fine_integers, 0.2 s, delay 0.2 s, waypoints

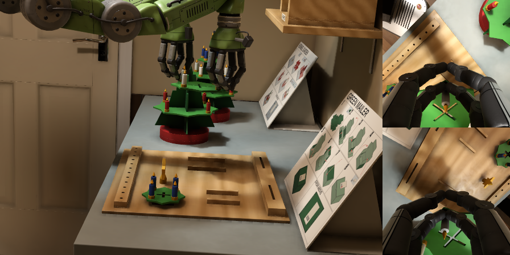R 590 -180 257, 0 -1 -100, -96 -28 0, 0, tips 18 -7 146, 18 6 146, -18 5 146, -18 -9 147. L 512 -12 255, -1 0 -100, 89 45 0, 0, tips 18 7 146, 18 -5 146, -18 -7 147, -18 6 147. Base. Camera -84 -1665 578, 35 90 -26, 93 -35 6
59011,-17986,25734,25054,-18771,113,0,1837,-723,14584,1842,566,14594,-1842,523,14611,-1842,-877,14747,51177,-1158,25532,-16423,-26695,-20,0,1842,740,14594,1842,-545,14617,-1842,-695,14721,-1842,633,14701,0,0,0

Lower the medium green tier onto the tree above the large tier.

58897,-17578,25775,25096,-18781,-7,0,1837,-454,14424,1842,251,14515,-1842,161,14479,-1842,-85,14413,51268,-1408,25751,-16473,-26755,48,0,1843,454,14499,1842,-259,14455,-1842,11,14417,-1842,31,14465,-1,1390,1
